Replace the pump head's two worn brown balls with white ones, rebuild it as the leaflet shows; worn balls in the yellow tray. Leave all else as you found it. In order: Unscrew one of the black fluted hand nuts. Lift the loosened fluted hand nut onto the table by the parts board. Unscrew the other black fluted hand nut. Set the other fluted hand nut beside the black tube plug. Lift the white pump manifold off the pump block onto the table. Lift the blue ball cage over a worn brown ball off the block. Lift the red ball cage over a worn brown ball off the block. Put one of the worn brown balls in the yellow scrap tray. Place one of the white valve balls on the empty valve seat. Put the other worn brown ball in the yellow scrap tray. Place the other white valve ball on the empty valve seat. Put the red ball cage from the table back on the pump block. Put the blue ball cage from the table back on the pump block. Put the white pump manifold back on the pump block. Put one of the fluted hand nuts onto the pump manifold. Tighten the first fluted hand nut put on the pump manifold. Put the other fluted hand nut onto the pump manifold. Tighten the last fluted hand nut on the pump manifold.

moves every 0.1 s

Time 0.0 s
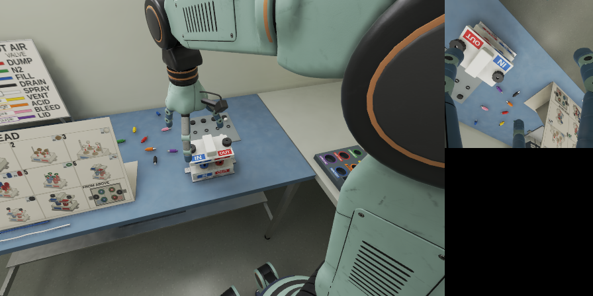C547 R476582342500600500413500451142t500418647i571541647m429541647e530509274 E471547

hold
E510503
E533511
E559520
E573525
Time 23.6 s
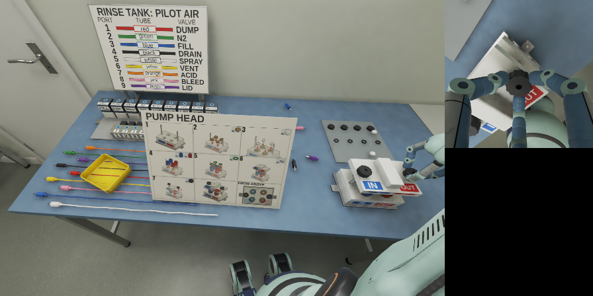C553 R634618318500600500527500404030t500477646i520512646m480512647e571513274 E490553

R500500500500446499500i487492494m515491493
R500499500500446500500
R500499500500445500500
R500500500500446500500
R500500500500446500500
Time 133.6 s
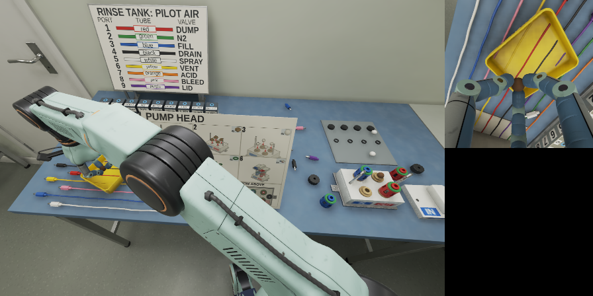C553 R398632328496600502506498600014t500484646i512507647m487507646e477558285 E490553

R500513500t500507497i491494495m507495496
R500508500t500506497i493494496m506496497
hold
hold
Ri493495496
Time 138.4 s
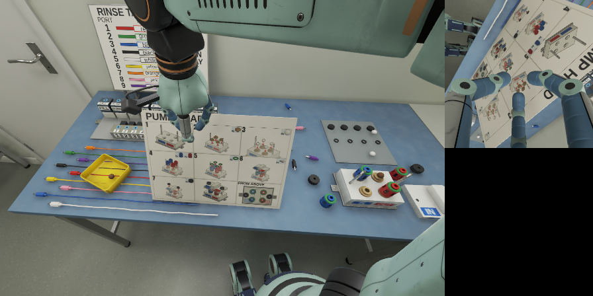C553 R480576322498600506492494599026t500479646i519511647m482510646e544505256 E490553

R554492508
R554494509501499498500
R554496511501498498500
R554497512501498498500
R554499513501499498500
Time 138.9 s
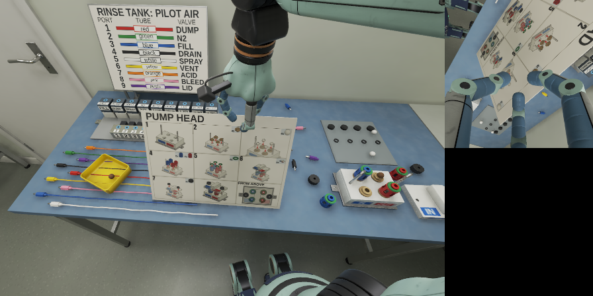C553 R509573327499600507489493599026t500479646i519511647m482510646e551504245 E490553

R554501514501499497500
R553502515
R554504516500498498500
R553505516500498498500
R552507517501498498500
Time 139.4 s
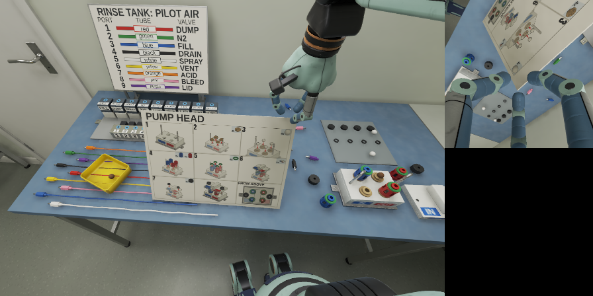C553 R539574335501600507486493599026t500479646i519511647m482510646e547504243 E490553

R553508518501498498500
R553510519501499497500
R552511519501499497500
R552513520
R552514520501499498500
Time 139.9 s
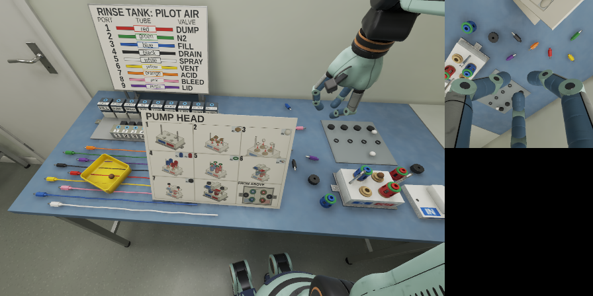C553 R567579344503600508483492598026t500479646i519511647m482510646e546505254 E490553

R551515520501498498500
R551516520501498498500
R551518521501499498500
R550519521501499498500
R550521521501499498500
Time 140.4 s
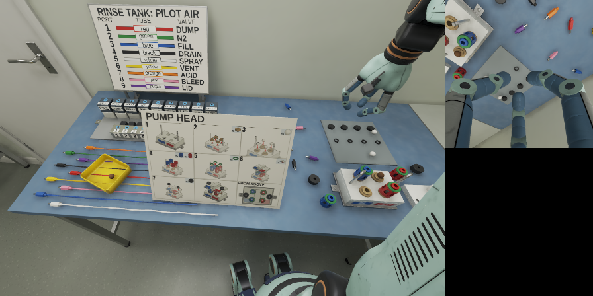C553 R593588355504599509480492598026t500479646i519511647m482510646e554509271 E490553

R549522521501499498500
R548523521501498498500
R548525521
R547526521501499498500
R547528521501499498500
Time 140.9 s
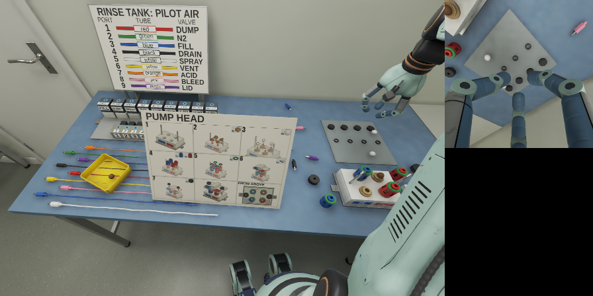C553 R619601366506599510477492597026t500479646i519511647m482510646e568520288 E490553

R546529521
R545530520501499499500
R544532520501498498500
R543534519
R541535518
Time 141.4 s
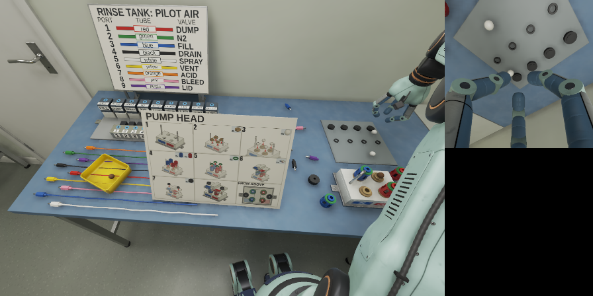C553 R642617376507599510474492596026t500479646i519511647m482510646e585538302 E490553

R539536517501499499500
R533534515501499498500
R523528510
R513520506
R507512503
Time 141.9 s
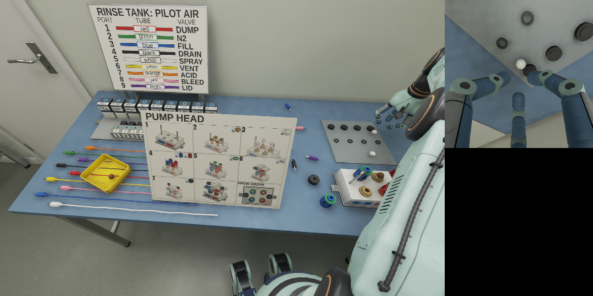C553 R656632383508599511473492596026t500479646i519511647m482510646e597557309 E490553

R503507502
hold
R500501500
hold
hold
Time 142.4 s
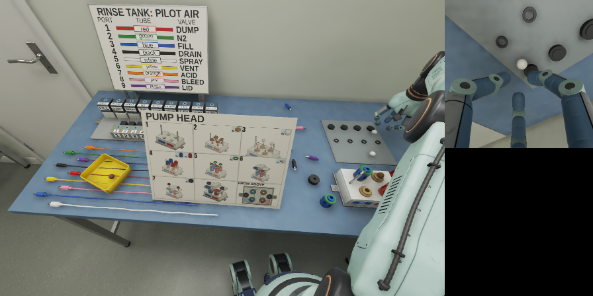C553 R657634383509599511473492596026t500479646i519511647m482510646e597558309 E490553

R500505500t500491500i507504499m492505500
R500509499500499501500
R501514498499499501500i507504500
R501517498499500501500
R501517499
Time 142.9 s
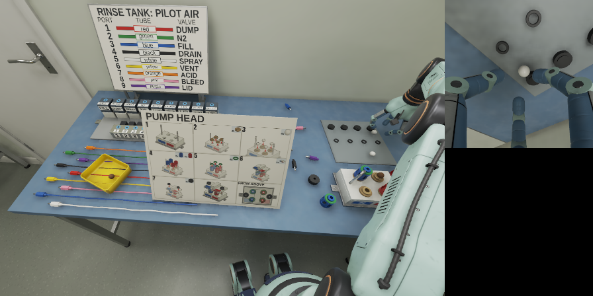C553 R657639382507599510473492596043t500470646i525515646m474515646e598561310 E490553

R500515500
R500512500
R500509500
R500507500
R500505500
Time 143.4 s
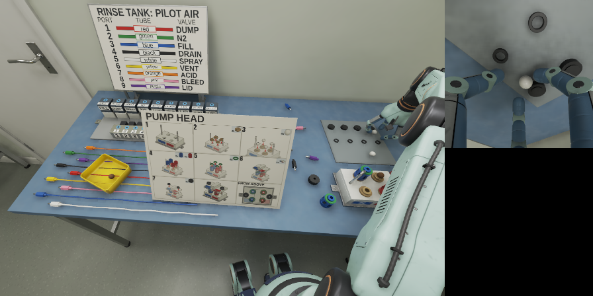C553 R657645382507599510473492596044t500470646i526515647m474515646e599563310 E490553

R500503500
hold
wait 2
Rt500504500i496498500m504498500
hold
Rt500504500i495498500m504498500
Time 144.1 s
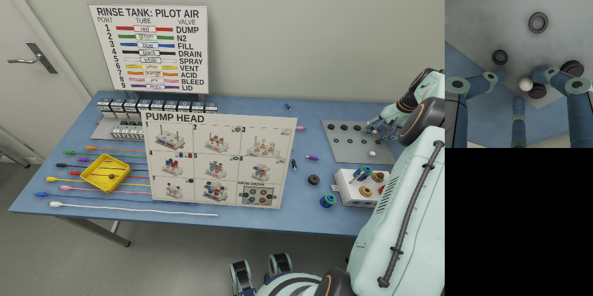C553 R657646382507599510473492596039t500473646i524514647m476514646e599563310 E490553

Rt500504500i495497500m504498500
Rt500504500i496497500m504498500
Rt500504500i496497500m504498500
Rt500504500i495497500m504498500
Rt500504500i495498500m504498500
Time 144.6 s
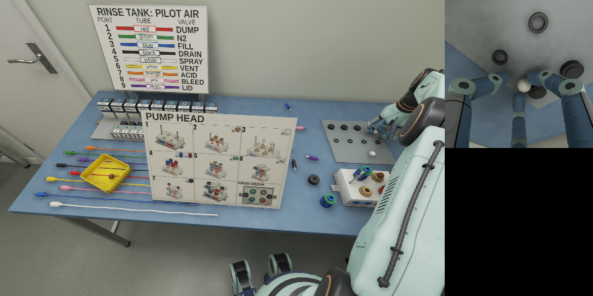C553 R657646382507599510473492596026t500479646i518510647m481511646e599563310 E490553

Rt500504500i495497500m504498500
Rt500504500i495497500m504497500
Rt500504500i498499500m502499500
Rt500504501i500500499m499500500
Rt500504500i500501499m500501499
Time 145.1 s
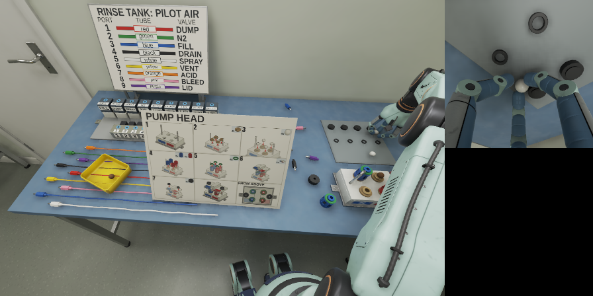C553 R657646382507599510473492596018t500485646i514508647m483509647e599563310 E490553

Rt500505500
Rt500506500
hold
Rt500505500m500500501
Rt500501499i498499499m501499499
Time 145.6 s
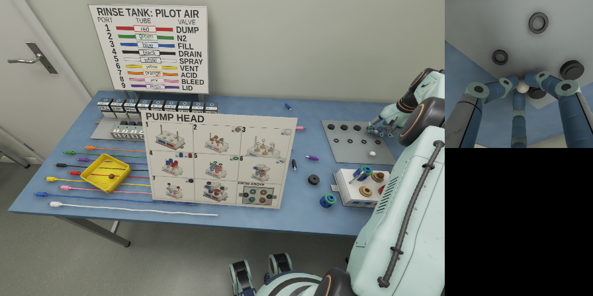C553 R657646382507599510473492596015t500491647i515509647m483510647e599563310 E490553

Rt500504497i493496497m506496497
Rt500506496i490494495m511493494
R500496500t500507496i489494494m511494495
R499488500
R495479493i491497496m509497497
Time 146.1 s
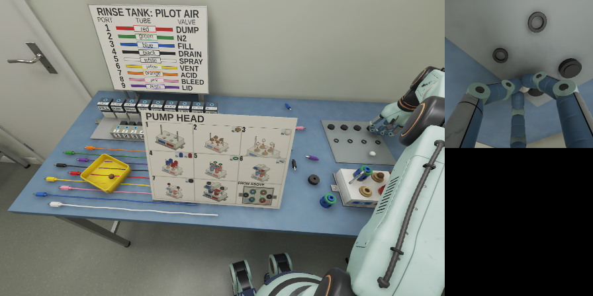C553 R657645382507599510473492596007t500495644i512505645m485507645e598562310 E490553

R488473482499500501500i491497496m509497496
R481471472
R476472466498500501500
R473475461
R473478460498500502500
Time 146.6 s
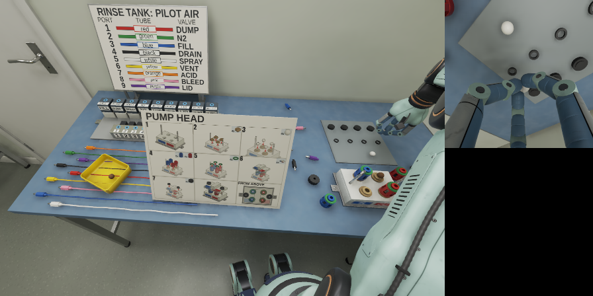C553 R648631369506599509473493596006t500496644i512505645m485507645e588538300 E490553

R472480460497500502500
R471482459497500502500
R471484459497500502500
R471485457497500502500
R471487457497500502500
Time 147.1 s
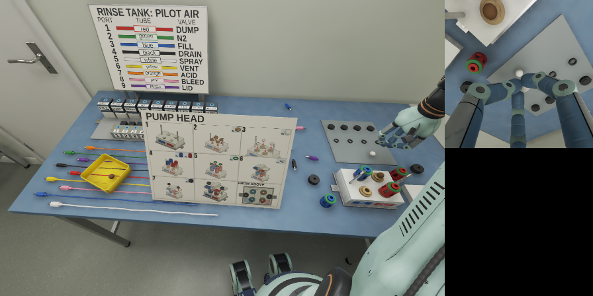C553 R633620347504600506473495596006t500496644i512505645m485507645e574519284 E490553

R471489458497500502500
R470492457497500502500
R470495457497500502500
R471500459497500502500
R474507463
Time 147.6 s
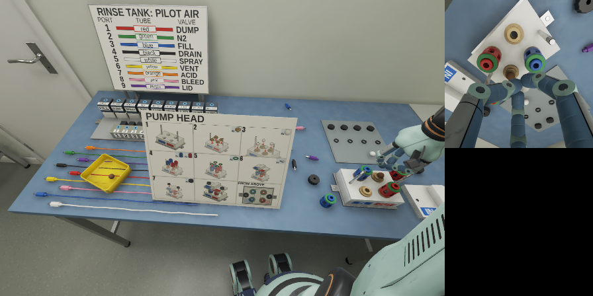C553 R617616323502600503473498596006t500496644i512505645m485507645e559509268 E490553

R481513472498500501500
R489515483
R496512494499500501500
R499508499
R500504500
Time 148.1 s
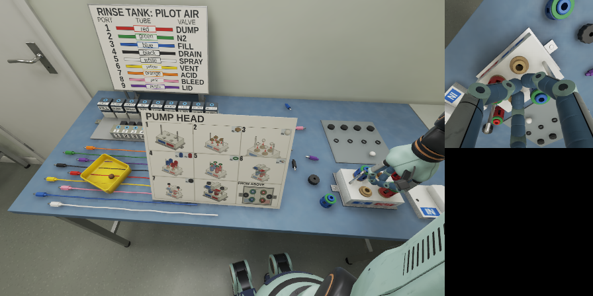C553 R610622313500600501473499596006t500496644i512505645m485507645e557508266 E490553

hold
hold
R500500500
hold
R500504497
R501512492
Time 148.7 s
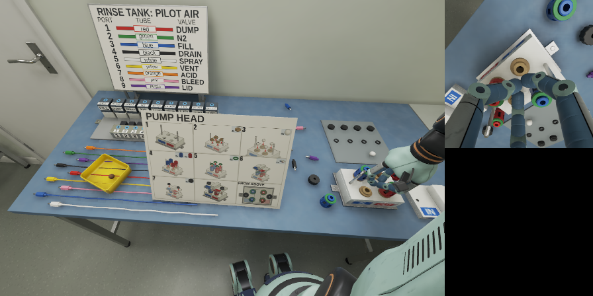C553 R610624312500600500473500596006t500496644i512505645m485507645e557508266 E490553

R501518492
R501520496499501500500
R500517499
R500512500500500500500
R500506500
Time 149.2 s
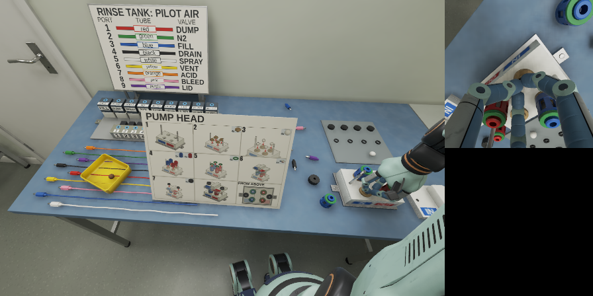C553 R611632310500600500474500597005t500498643i512505645m486507645e561510269 E490553

R500504500
Rt500502499m507497497
Ri492498496
hold
Rt500501500i493499497m505499498
Rt500492502i500502499m500502500
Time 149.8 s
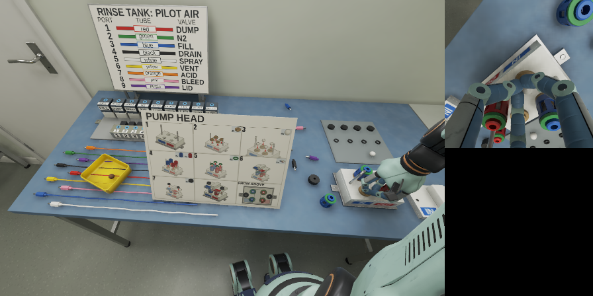C553 R611633310500600500474500597002t500497643i511504644m488504644e561510270 E490553

Rt500483503i506506501m494506502
Rt500481503i509508502m492507503
Rt500486502i510509503m491507503
Ri508507503
Ri503502501m498502500
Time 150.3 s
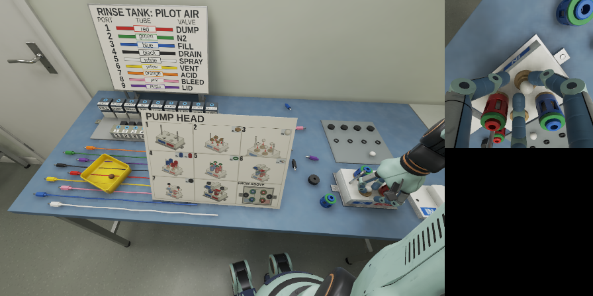C553 R611633310500600500474500597030t500478647i520512647m480511647e561510270 E490553

Ri500499500
R500494500m501500500
R500483500
R501469501500503500500i499500500
R505457504500509500500
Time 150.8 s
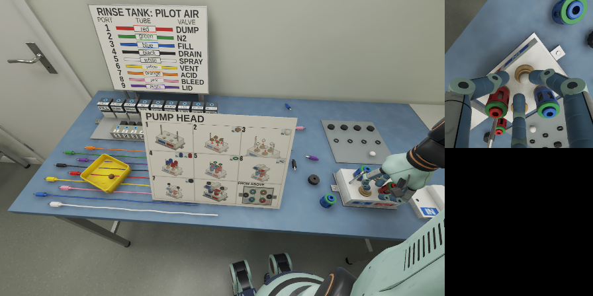C553 R610628310500600500474500597030t500477647i521511647m480512647e558508266 E490553

R512458511500521500500
R520471520500537501500
R526489526499547501500
R528505527499549500500
R523515523500542500500
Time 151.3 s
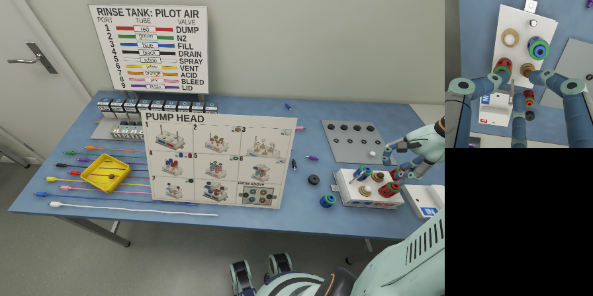C553 R621614321500600499541501591030t500477647i520512647m480512647e563510270 E490553

R516520516501529500500
R509518508501516499500
R503513503500507499500
R500507501500502500500
R500503500
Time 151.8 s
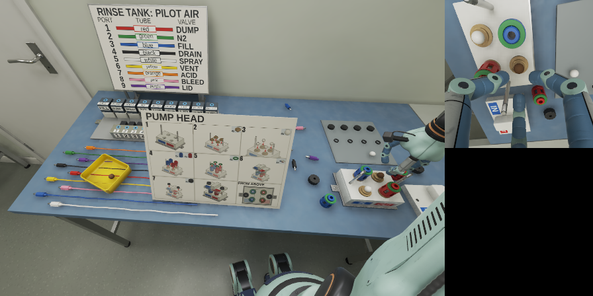C553 R626622326500600499567501575030t500477647i520512647m480512647e569514277 E490553

hold
hold
hold
R499508500501500500500
R499517501
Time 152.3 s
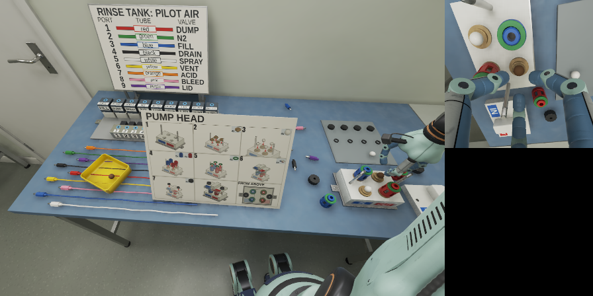C553 R626624326500600500567500575030t500477647i520512647m480512647e569514277 E490553

R500521501
R500521500
R500516500
R500511500
R500505500
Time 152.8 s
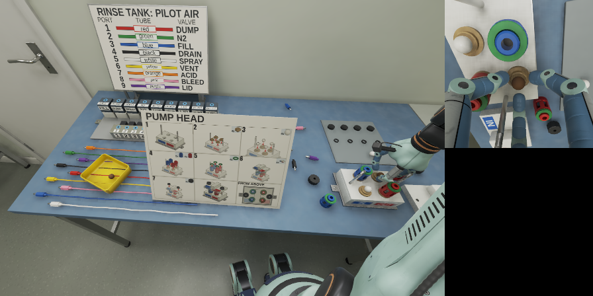C553 R626633326499600500567500575030t500477647i520512647m480512647e573517280 E490553

hold
hold
Rt500505500i495497500m504497500
hold
Rt500505500i495497500m504497500
Rt500505500i495497500m505497500
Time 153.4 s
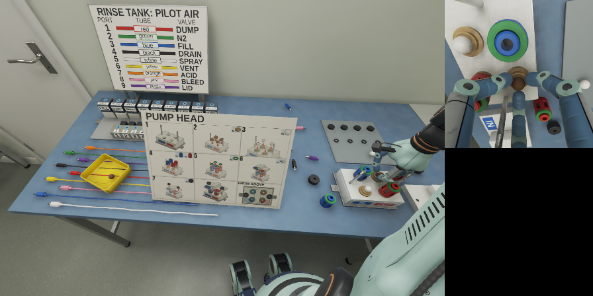C553 R626633326500600500567500575020t500482647i516509647m484509647e573517280 E490553

Rt500505500i495497500m505497500
Rt500505500i495497500m505497500
Rt500501499i498499499m502499499
Rt500504497i494496496m506497496
Rt500508496i490494494m510494494
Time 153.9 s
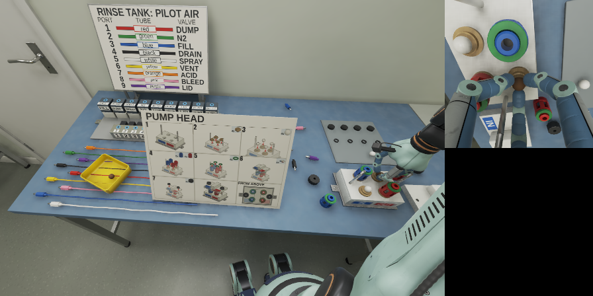C553 R626633326500600500567500575014t500485646i513507647m487508647e573517280 E490553

Rt500509496i488493493m512493493
R500499500m511494494
R500491500
R500481500
R498467499
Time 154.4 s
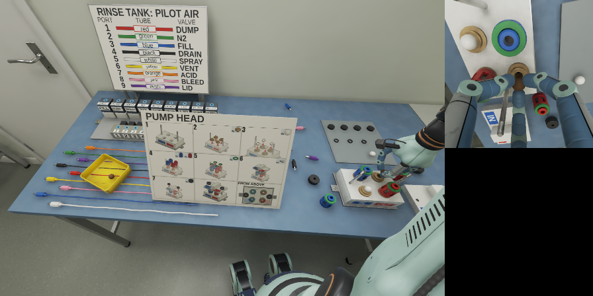C553 R625627326500600500567500575013t500485646i513507647m487507646e571516279 E490553

R494457498
R477461493500499500500
R460471488500498501500
R451478485501498501500
R448482485501498502500
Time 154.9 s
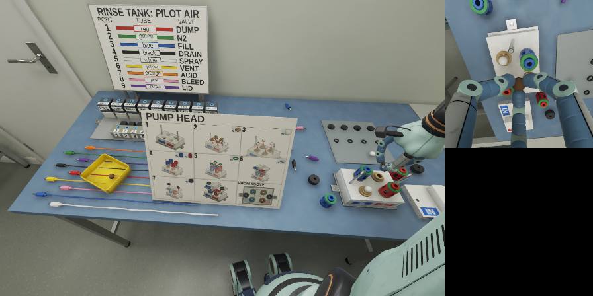C553 R608609320500600502565499576013t500485646i513507647m487507646e556508265 E490553

R447484485500497502500
R446486486500497502500
R446488486500498502500
R446488487501498503500
R445489488501497503500
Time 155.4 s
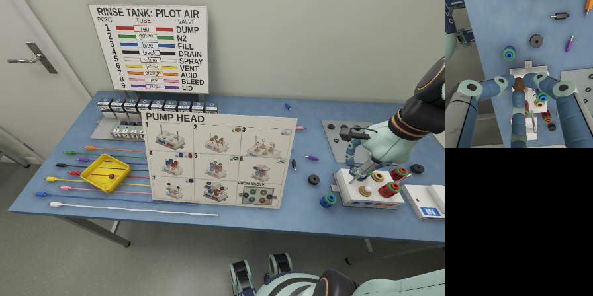C553 R579602313497600503561499579013t500485646i513507647m487507646e540504244 E490553

R444490489
R444490491500498502500
R444491492500497503500
R444492493501497503500
R444492495501498503500
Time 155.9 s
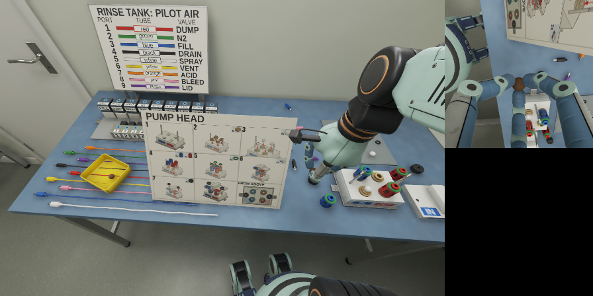C553 R552597309496600504558499582013t500485646i513507647m487507646e541505224 E490553

R443493497501498503500
R443494498500497502500
R442494500500497502500
R443495502501498503500
R443496503501498503500
